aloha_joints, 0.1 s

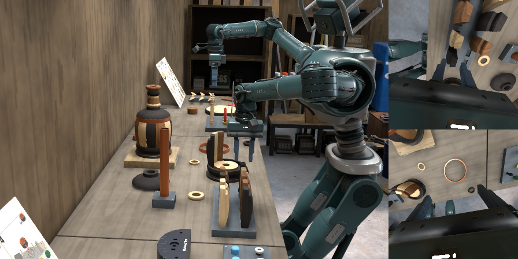R joints 130 47 -122 95 -64 88 -141, 467 -268 309, -1 0 -100, 0 -100 0, 110. L joints 116 65 -124 127 92 -75 -30, 353 262 158, 0 0 -100, 100 2 0, 34. Torso joints 412. Base. Camera 416 1632 634, 7 -96 -27, -100 -8 2
[2.016, 1.131, -2.158, 2.225, 1.614, -1.314, -0.518, 0.31, 2.268, 0.827, -2.132, 1.660, -1.114, 1.531, -2.453, 1.00, 0.412, 0.000, 0.000, 0.000]

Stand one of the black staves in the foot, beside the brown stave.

[1.978, 1.124, -2.171, 2.223, 1.575, -1.282, -0.505, 0.31, 2.268, 0.828, -2.132, 1.661, -1.114, 1.532, -2.452, 1.00, 0.412, 0.000, 0.000, 0.000]
